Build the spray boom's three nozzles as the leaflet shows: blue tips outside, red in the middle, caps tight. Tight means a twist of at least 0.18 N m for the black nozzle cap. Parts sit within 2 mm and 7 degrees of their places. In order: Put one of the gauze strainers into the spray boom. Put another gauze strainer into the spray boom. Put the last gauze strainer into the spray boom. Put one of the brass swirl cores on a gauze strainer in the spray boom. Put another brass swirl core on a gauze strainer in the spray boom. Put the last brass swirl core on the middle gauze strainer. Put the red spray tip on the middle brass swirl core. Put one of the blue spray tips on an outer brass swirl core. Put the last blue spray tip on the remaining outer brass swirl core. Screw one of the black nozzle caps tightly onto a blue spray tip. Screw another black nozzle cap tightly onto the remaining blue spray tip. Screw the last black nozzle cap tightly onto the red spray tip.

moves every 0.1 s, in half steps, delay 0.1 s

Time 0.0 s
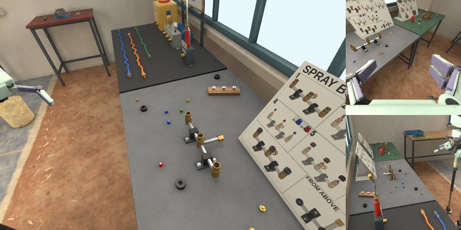C543 R408568325572550452446497416120e306607345

hold
B501502500
B505506500
B510512500
B516518500
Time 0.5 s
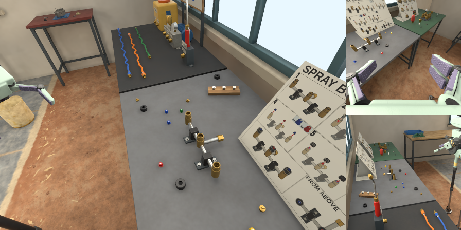C543 R409568328572550453446498416120e308607347

B521524500
B525529500
B528534500
B531538500
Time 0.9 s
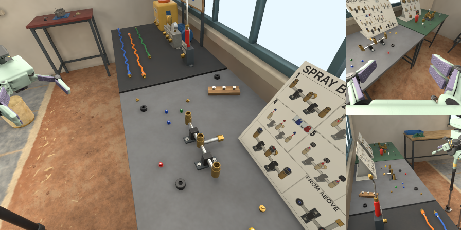C543 R416568342572550453446497416120e315607361

B533540500
B535542500
B536543500
B535542500
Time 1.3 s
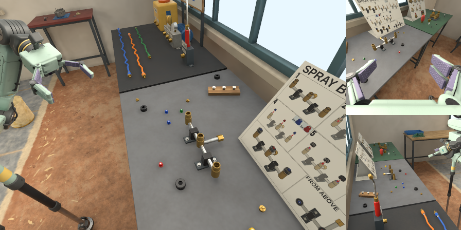C543 R426568363572550452446497416120e325607382

B535541500
B534540500
B531536500
B527533500
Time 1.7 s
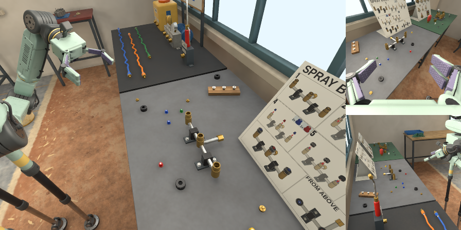C543 R436568382572550452446497416120e335607401

B524528500
B520524500
B515518500
B510512500
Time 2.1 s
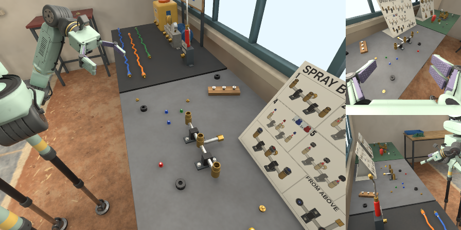C543 R442568395572550452446497416120e341607414

B505506500
hold
hold
hold
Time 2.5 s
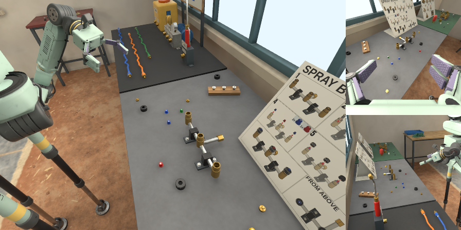C543 R443568396572550452446497416120e341607415

hold
hold
hold
R519508505501498502460
R544518511500496504460
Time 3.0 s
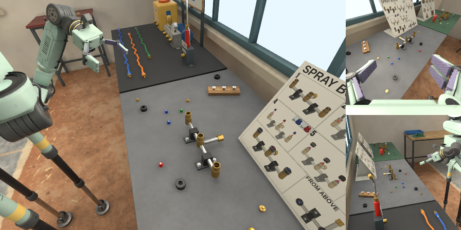C543 R444569396572551453447497415119e342607416

R572528519501490513460
R586534524502482519460
R596538526503478523460
R597538528503476523460
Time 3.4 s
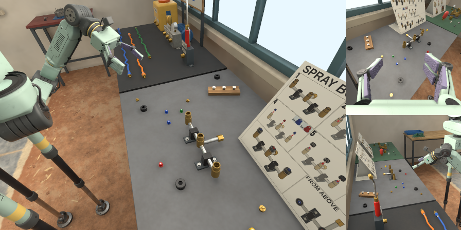C543 R461575401570560460456492410088e350598422

R598538530504476520460
R600540529504474520460
R597538528503474518460
R597538528505474517465
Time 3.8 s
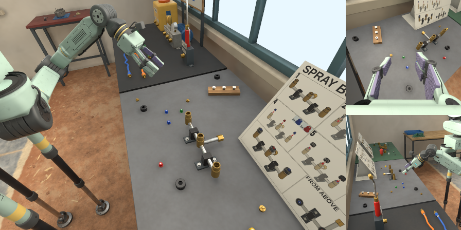C543 R482583407566571473473488404051e363585429

R597538528505472517500
R597538528506472515500
R600538529506470513500
R597536528507470512500
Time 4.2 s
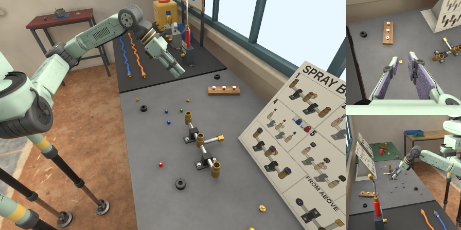C543 R502592413560579488494489401026e381575432

R597536528507470512500
R597538528507470510500
R595540529508470509500
R595542529510470509500
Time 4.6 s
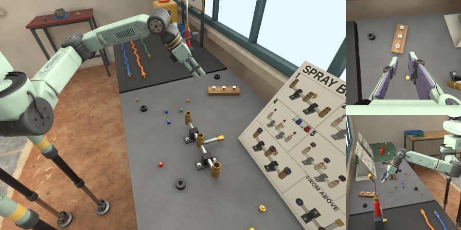C543 R523600419554584503515494401026e402567430

R582542523509474507500
R564542518506478504500
R538538512505484502500
R513532505
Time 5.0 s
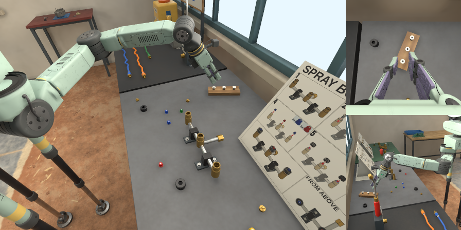C543 R536608423549586515530499405026e417566426

R499520503502496499500
R498508501
hold
hold
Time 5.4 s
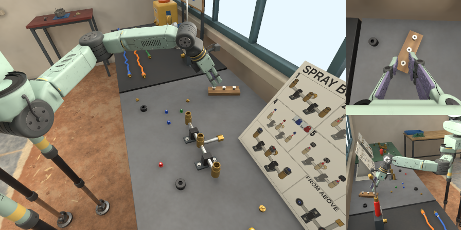C543 R536611423549586516532500405026e417567426

R501518502
R501534502
R503536501
R502524499
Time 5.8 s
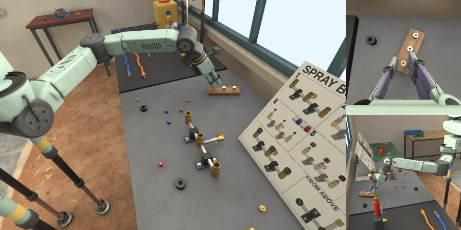C543 R537616423549586516532500405026e417570427

R500512500
hold
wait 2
R500500500500500500485
hold
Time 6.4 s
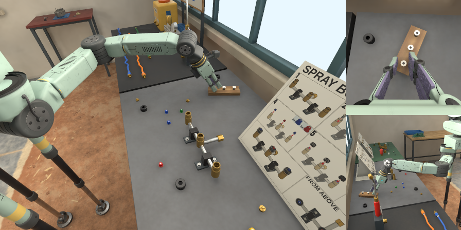C543 R537618423549586516532500405026e417571427

hold
hold
hold
hold
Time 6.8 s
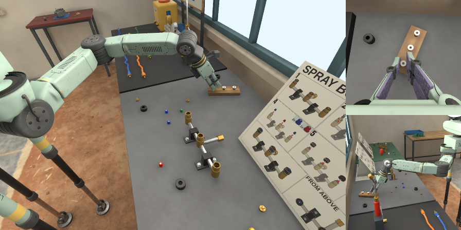C543 R537618423549586516532500405014e417571427

R500500500500500500495
hold
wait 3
R498478496
R493456488
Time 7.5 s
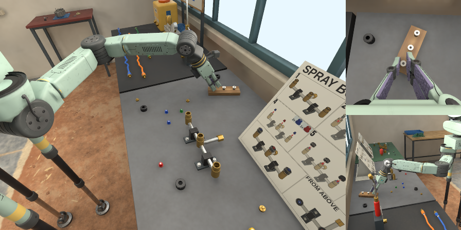C543 R537618423549586516532500405014e417570427

R475446458500502500500
R459448431500504500500
R450452415500506500500
R446458410
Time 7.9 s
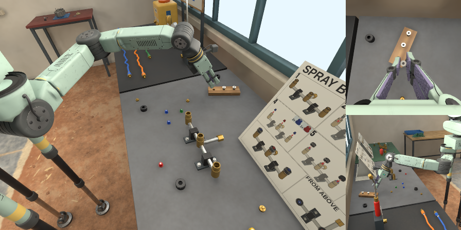C543 R531607413550585516530500405014e413563427

R444462406499506503500
R445464408499506503500
R448466409
R447466407498504501500
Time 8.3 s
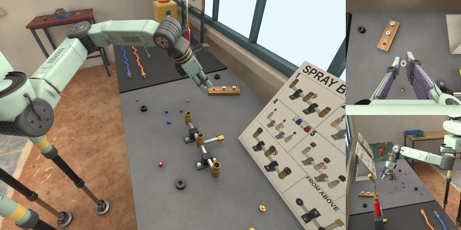C543 R519598394550585514527500404014e409556426

R444468406498506501500
R446474410
R455494421501504502500
R467514438501504502500
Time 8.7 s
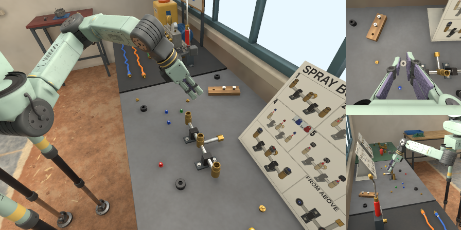C543 R508592375551585512524500403014e408550424

R480528465
R493532488498502501500
R499522498
hold
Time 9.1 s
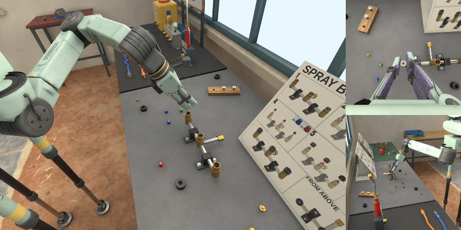C543 R505598368550586512522500402014e409551425

hold
hold
R500510500
R498522501
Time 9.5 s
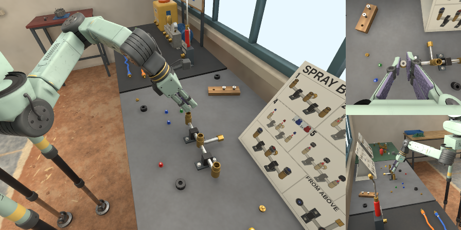C543 R505599368550586511522500402014e410551425

R498524501
R500518500
R500514500
R500512500
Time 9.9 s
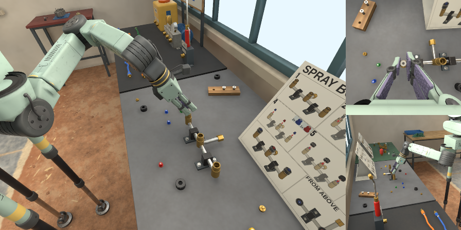C543 R504603368550586511522500402014e410553425

R500508500
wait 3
R500500500
hold
hold
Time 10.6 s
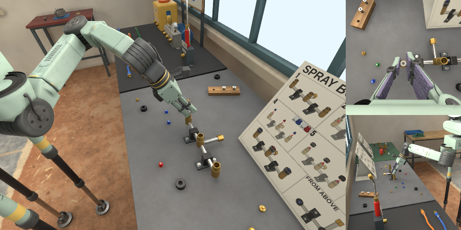C543 R504604368550586511522500402014e410554425

hold
R500500500500500500512
hold
hold
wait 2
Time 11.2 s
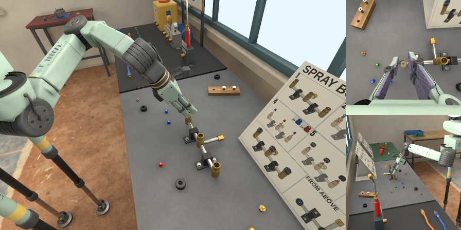C543 R504604368550586511522500402026e410554425

hold
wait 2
R500478500
R503456503
R518442521500498500500
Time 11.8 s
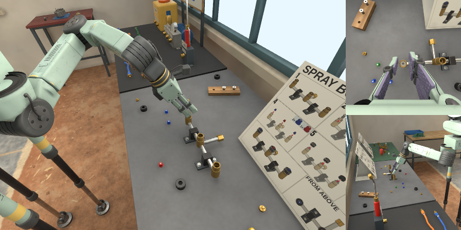C543 R504600368550586511522500402026e409552425

R536444543500496500500
R552468565500496500500
R560498574500496500500
R568518582500496500500
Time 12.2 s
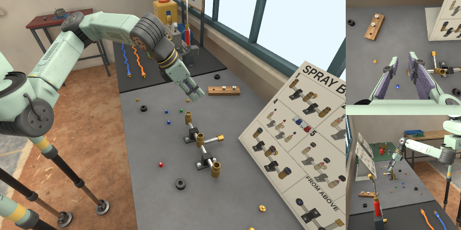C543 R514593380550586512525500403026e410552425

R568524582500496500500
R566524582502496499500
R566526582501496497500
R565526581501496497500
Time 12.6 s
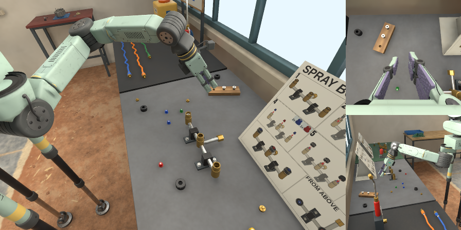C543 R528597398549586513527500404026e416557425

R565526581502496499500
R565526579502496499500
R564530577501494497500
R555534568
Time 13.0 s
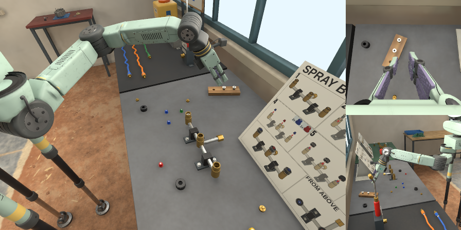C543 R542603415548586515530500405026e424562423

R543536553502496499500
R527536532
R511532510
R503520501
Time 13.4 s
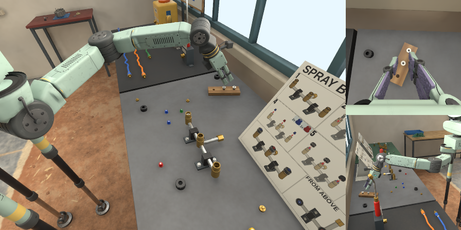C543 R548610422548586516532500405026e429567421

hold
hold
hold
R499518498
R499534498
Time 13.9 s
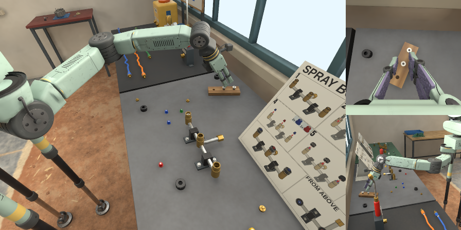C543 R548611422549586516532500405026e429568422

R500536500
R500524500
hold
R498504501
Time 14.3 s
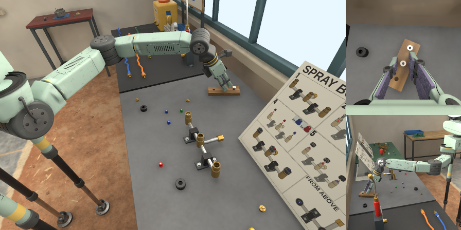C543 R548618422548586516532500405026e428570422

hold
R500500500
hold
R500500500500500500485
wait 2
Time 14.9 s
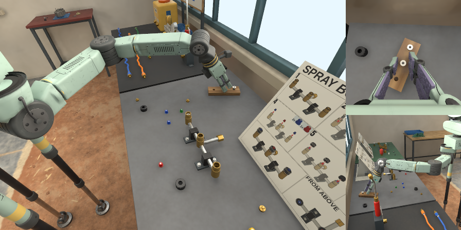C543 R548618422549586516532500405023e428570422

hold
hold
R500500500500500500495
hold
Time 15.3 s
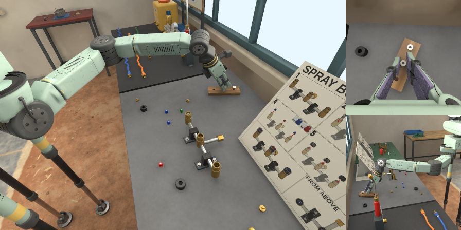C543 R548618422549586516532500405014e428570422

hold
R498478496
R494458487500502500500
R481448456500506500500
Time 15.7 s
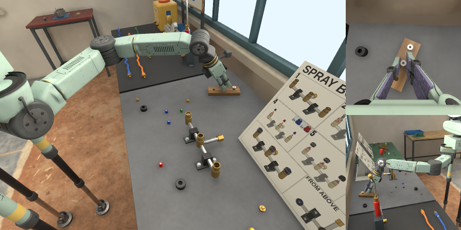C543 R548615422549586517532500405014e428568422

R465454424500510500500
R457460405500512500500
R455468402498512501500
R455474402499510503500
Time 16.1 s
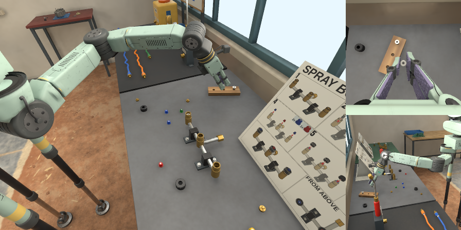C543 R540606406550585513525500403014e423562423

R454474400499510503500
R454472400499512503500
R454474398498512501500
R455474402498512501500
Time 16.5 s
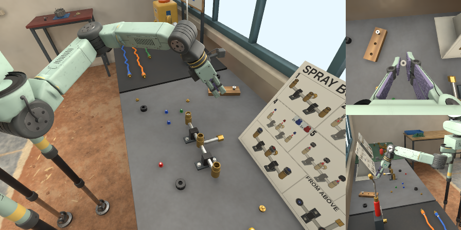C543 R531600385551586509517501402014e421557422

R454474400498512501500
R454474400501512502500
R455474397500512500500
R456478399498510501500
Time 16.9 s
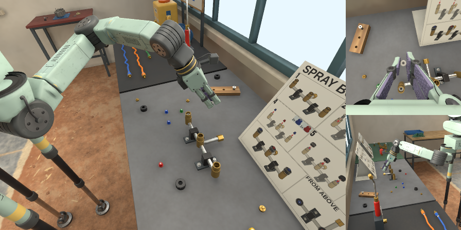C543 R521595363551586505509501400014e423551420

R457484405498510501500
R462500418500510500500
R472520440500508500500e524506490
R485532465498506501500e516516497
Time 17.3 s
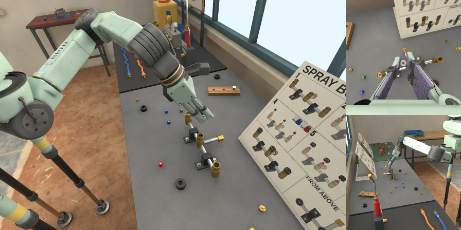C543 R513593345552586502502501400014e428548416

R495534489498504501500
R500520500
R500508500
hold
